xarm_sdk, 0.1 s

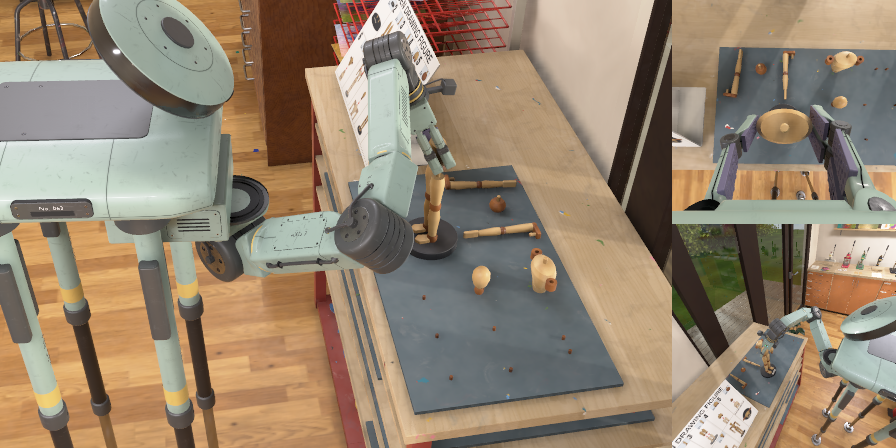R 609 152 239, 42 5 -90, 13 -99 0, 63. Base. Camera 348 -1246 1293, 4 75 -66, 100 -5 1
arm.set_servo_cartesian([608.7, 151.9, 239.3, 179.8, -25.3, 7.8])
arm.set_gripper_position(449)
base.move(0.0, 0.0, 0.0)

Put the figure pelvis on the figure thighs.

arm.set_servo_cartesian([608.8, 151.9, 234.9, 179.8, -25.2, 7.8])
arm.set_gripper_position(371)
base.move(-0.1, -0.1, 0.0)
